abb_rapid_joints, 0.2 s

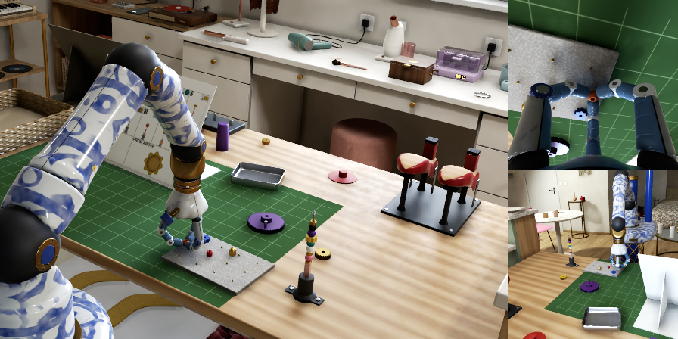R joints 8 50 6 89 -7 40 -55, 583 -34 16, 1 0 -100, 56 83 1, 12, tips 0 -14 132, 12 7 131, -12 7 132. Torso joints 540. Camera -620 -546 815, 87 26 -42, 32 -95 7
MoveAbsJ [7.7,50.3,5.7,88.9,-6.7,40.5,-55.3], vmax, fine, tool0;
g_MoveTo 11.8;
Set_thumb [0.0,-14.3,131.7];
Set_index [12.2,6.5,131.4];
Set_middle [-11.8,6.8,131.5];
Set_torso [540.3];

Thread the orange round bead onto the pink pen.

MoveAbsJ [7.9,47.0,4.6,89.3,-4.8,43.3,-57.1], vmax, fine, tool0;
g_MoveTo 0.0;
Set_thumb [0.0,-10.4,129.6];
Set_index [6.8,3.4,127.7];
Set_middle [-6.0,3.6,127.8];
Set_torso [541.6];
